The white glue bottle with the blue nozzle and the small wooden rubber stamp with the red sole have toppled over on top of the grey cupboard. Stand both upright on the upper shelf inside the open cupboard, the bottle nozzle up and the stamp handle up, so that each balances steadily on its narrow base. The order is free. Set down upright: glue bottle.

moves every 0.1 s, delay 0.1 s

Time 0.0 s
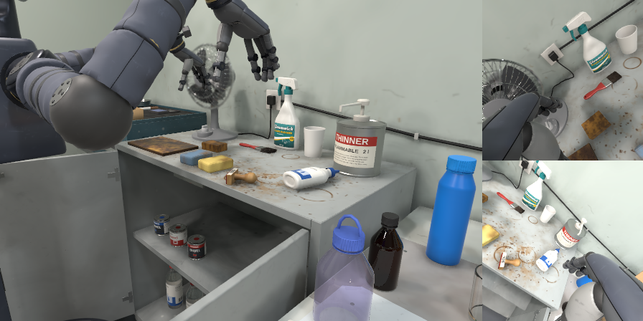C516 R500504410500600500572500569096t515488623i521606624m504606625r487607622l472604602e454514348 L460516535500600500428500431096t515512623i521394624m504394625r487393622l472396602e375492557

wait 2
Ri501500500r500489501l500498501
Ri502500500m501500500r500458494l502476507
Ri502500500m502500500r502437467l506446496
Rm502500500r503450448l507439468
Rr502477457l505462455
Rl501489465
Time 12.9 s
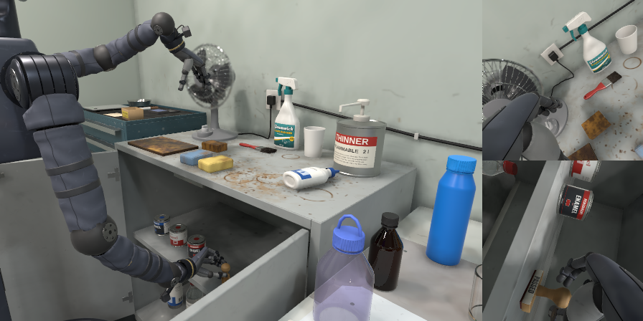C516 R485666485590540519484488598037t515521624i524573625m507573625r490540563l478540556e420589406 L460516535500600500428500431096t515512623i521394624m504394625r487393622l472396602e375492557

R490495498r500500502
R481492496r500500502l500500502
R472488494r500500502
R468482485498500501500
R470475474496500503500l501499501
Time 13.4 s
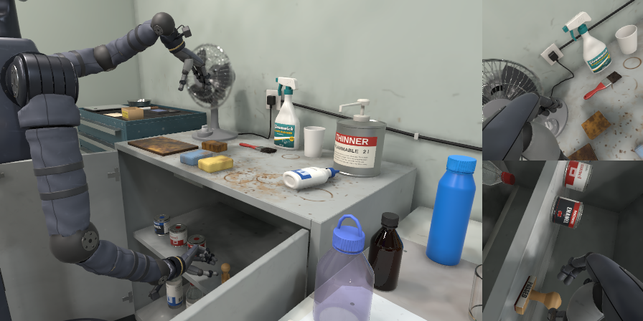C516 R474661481589541519484489598045t515517624i524577625m507577625r490540566l478540559e407589396 L460516535500600500428500431096t515512623i521394624m504394625r487393622l472396602e375492557

R479471465492499506500
R489470461489498509500
R497470460487498510500
R501472461486498511500e459489493
R503473463486498512500e473491494
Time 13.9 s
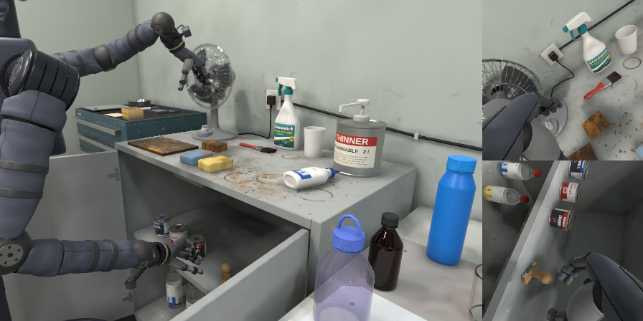C516 R468646460581558511482507598045t515517624i524577625m507577625r490540566l479539559e384582380 L460516535500600500428500431096t515512623i521394624m504394625r487393622l472396602e375492557

R503472464487498513500e496491482
R504471464488499514500e519488467
R505469465489499515500e531485463
R505464467491499517500
R504460470492498518500
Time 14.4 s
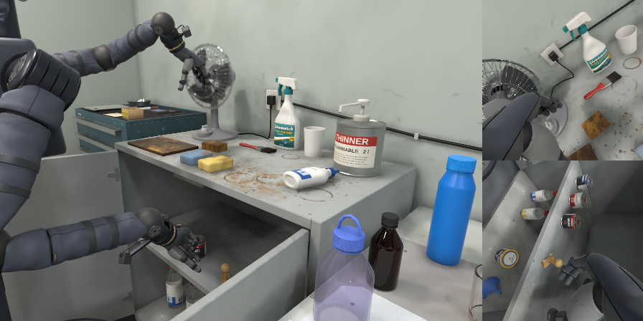C516 R469629440562579499474522594045t515517624i524577625m507577625r490540566l479539559e392574364 L460516535500600500428500431096t515512623i521394624m504394625r487393622l472396602e375492557

R503461476494498516500
R501466483497498513500e528485482
R501477490499498509500e518491490
R501490496e509496496
hold
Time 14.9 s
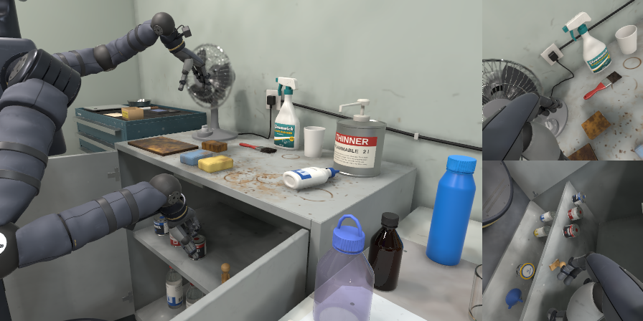C516 R469615431545589496466521592045t515517624i524577625m507577625r490540566l479539559e405568355 L460516535500600500428500431096t515512623i521394624m504394625r487393622l472396602e375492557

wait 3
Rt500499501i500502501
Rt500492501i500509502m499506501r500499505l500500502
Rt500482501i499517502m499516502r499503528l502496514
Rt500477499i498524498m498522501r497531552l499512540
Rt500479497i497516497m498522499r498556548l494544546
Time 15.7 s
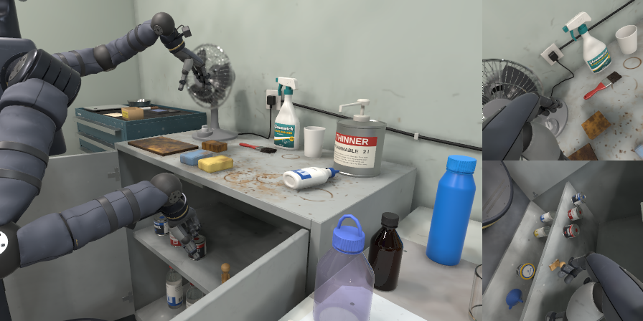C516 R469615431545589496466521592070t515504626i523591627m506588627r489539585l480536569e405568356 L460516535500600500428500431096t515512623i521394624m504394625r487393622l472396602e375492557

Ri498511497m498515498r499562524l491566526
Rr500534504l492553502
Rt500498500r500517498l498526493
Rl501508496
hold
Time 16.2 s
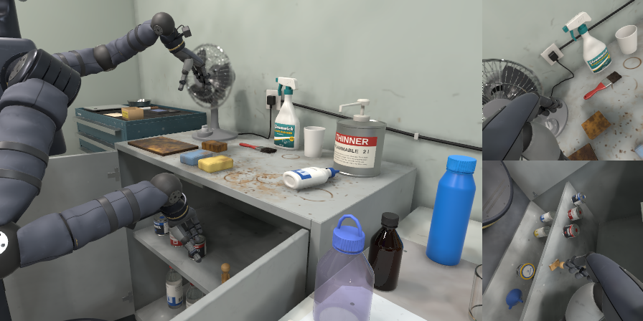C516 R469615431545589496466521592096t515487623i521606624m504606625r488604622l471603603e405568356 L460516535500600500428500431096t515512623i521394624m504394625r487393622l472396602e375492557

hold
R500488496500499504500t500503501i500493501m500496500r500497500l500497502
R501474492500498508500t500504501m500494500r500495500
R503462490501496512500t500504501i500495501m500494500r500495500
R504453490503495514500t500504501m500499501r500496500l500498501
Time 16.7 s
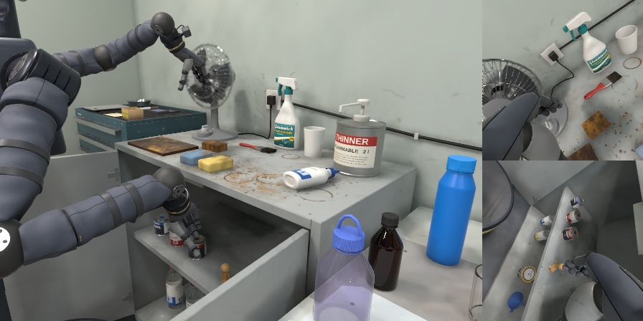C516 R469607429538593497463518591095t515491624i521600625m504602625r488603622l472601604e412563352 L460516535500600500428500431096t515512623i521394624m504394625r487393622l472396602e375492557

R507448494503495514500m500498500e534486495
R509448497503495512500
R513449501502496509500
R517451504502497507500
R524455507
